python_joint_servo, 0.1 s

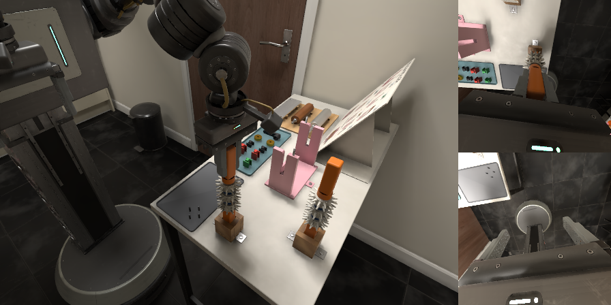R joints 146 14 -118 128 -47 36 -156, 373 -106 335, 0 0 -100, 0 -100 0, 110. L joints 113 -5 -132 56 -65 42 -40, 646 82 227, 0 0 -100, -23 -97 0, 24. Torso joints 732. Base. Camera 855 -218 562, -44 64 -63, 83 56 -1
right.servo_j([2.546, 0.249, -2.062, 2.232, -0.812, 0.620, -2.722])
right.gripper.move(0.110)
left.servo_j([1.972, -0.092, -2.297, 0.985, -1.131, 0.740, -0.703])
left.gripper.move(0.024)
torso.move(0.732)
base.move(0.000, 0.000, 0.000)

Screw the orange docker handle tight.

right.servo_j([2.545, 0.248, -2.062, 2.234, -0.812, 0.618, -2.721])
left.servo_j([1.976, -0.091, -2.304, 0.993, -1.117, 0.743, -1.164])
left.gripper.move(0.020)
